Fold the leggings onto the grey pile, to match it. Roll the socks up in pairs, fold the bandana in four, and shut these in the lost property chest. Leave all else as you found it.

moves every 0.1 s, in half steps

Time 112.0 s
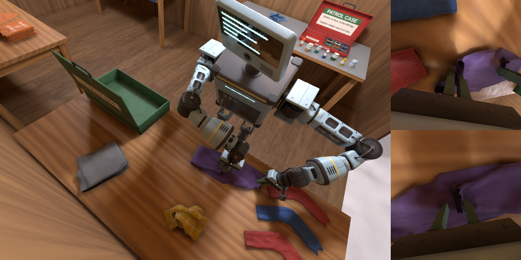C554 R562729356495600503411494545035e507658402 L607730339457588520420453537007e699656354

R510484495495500490500
R503480497
R500472500499500499500
R500466500497500497500
R499460501
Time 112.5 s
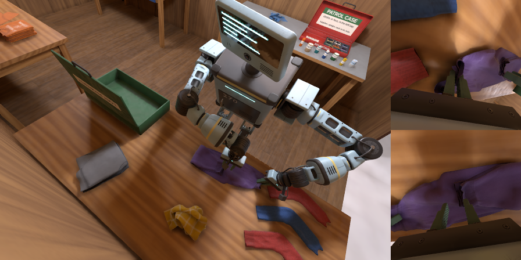C554 R563721355499600500411499545035e504656402 L607730339457588520420453537007e699656354

R493454504500498497500e487472505
R468442514498492496500e460464517
R440432526497486494500e430460533
R428430534496482493500
R429430535494482495500
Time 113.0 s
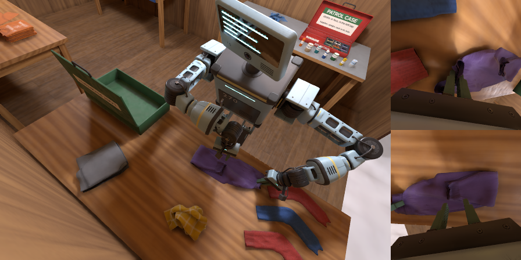C554 R552706360503600498407504537035e491647409 L607730339457588520420453537007e698656354

R435440538494482495500
R438448537494480495500
R439460539494480495500
R442466539491480495500e440486561
R443470537489480495500
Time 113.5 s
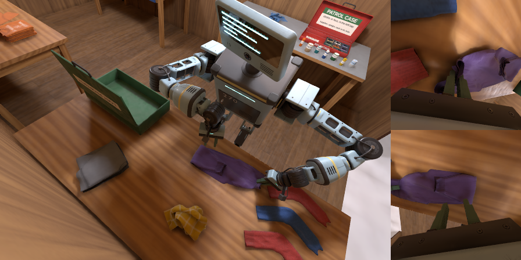C554 R534692371510599491402512517035e472643424 L607730339457588520420453537007e698656354

R446468537489480495500
R446470537489480495500
R446472537489480495500
R446474537486480495500
R449474537486480495500
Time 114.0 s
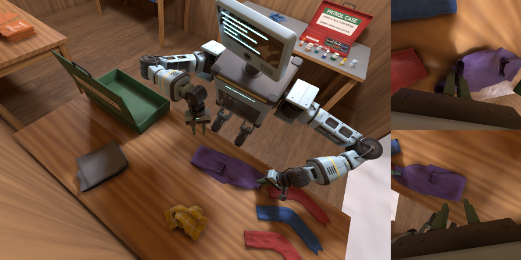C554 R521685380517597482401517498035e458644444 L607730339457588520420453537007e699656354

R449474537489480495500
R449476537489480495500e473506579
R452478537489480495500e476504581
R452478537489480495500
R455480537489480495500
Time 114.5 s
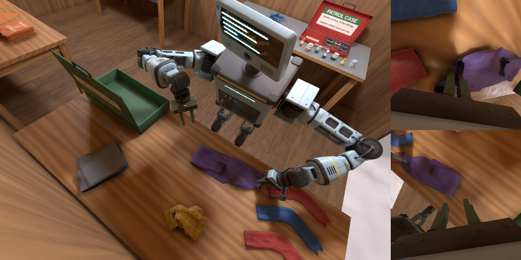C554 R506678391527593475405521476035e451646465 L607730339457588520420453537007e698656354

R455482537487480493500
R455482537487480493500
R456484538487480496500
R459486538487480496500
R460488537489480495500
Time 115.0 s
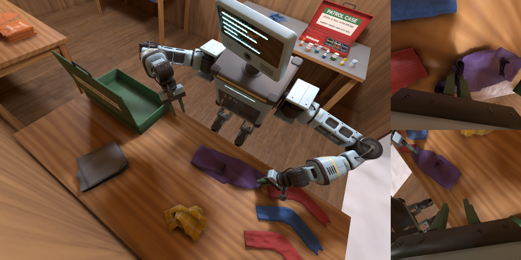C554 R494674402537588470413521456035e449650485 L607730339457588520420453537007e699656354

R460490537489482495500
R462492538487480493500
R464494538486480495500
R469496536487482496500
R481498523494488497500
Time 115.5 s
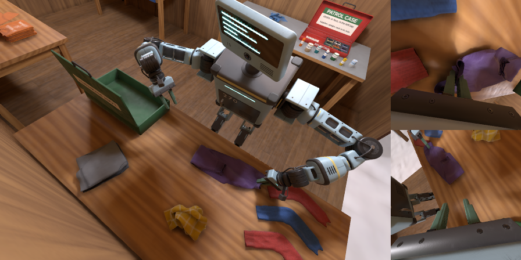C554 R485672412546582467423519440035e451652501 L607730339457588520420453537007e699656354

R493500507499496499500
hold
hold
L499482501496500493500
L496464502494500486500
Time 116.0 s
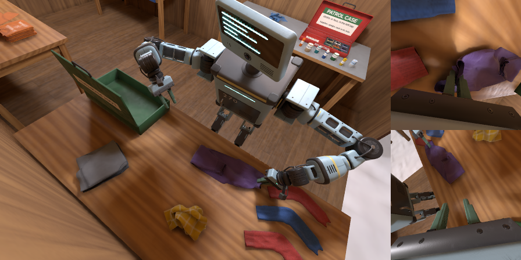C554 R485672412547582467423520439035e452652502 L606727339460590518418456538007e698656354

L492456503494502486500
L486458506494502486500
L483458509492500485500
L481458512492500485500
L476460514494500486500
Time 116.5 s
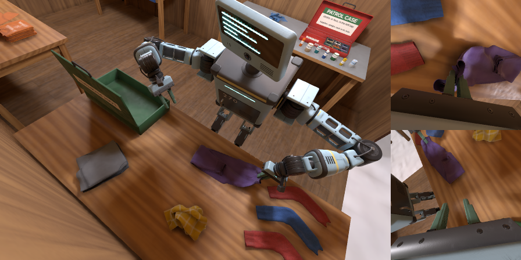C554 R485672412547582467423520439035e452652502 L602716342473595512414470541007e694656349

L472462515494500486500e456492462
L468466517494502486500
L464466518494502486500
L463468522494500486500
L458470524492500485500
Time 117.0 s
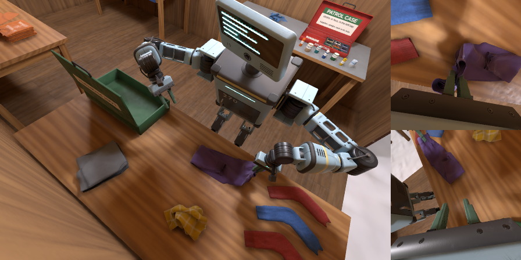C554 R485672412547582467423520439035e451652502 L593707347485599506411484542007e680654338

L457474526492502485500
L454476526492502485500
L453480527494500486500e408476466
L450482527494500486500e400476472
L449484529494500486500e397482478
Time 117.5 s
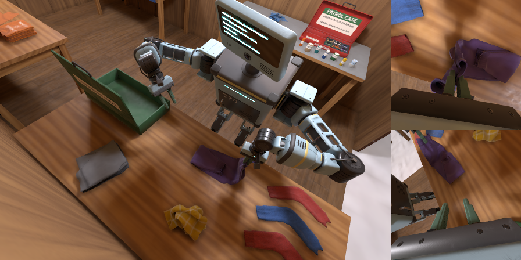C554 R485672412547582467423520439035e452652502 L581701354499600500410499543007e656649327

Re500494503 L447488530494500486500e396484485
L447490530491500486500e395480492
L446494532491502486500
L446500532494502486500
L447502530494500486500
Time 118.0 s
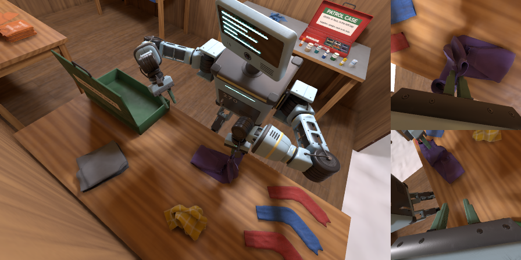C554 R485672412547582467423520439035e452651502 L566700362513599494411514543007e628645325

L447504530494500486500
L447506530493500488500
L447510530493500488500e409488530
L453512527493502488500e419470534
L471508517495500490500e450472524
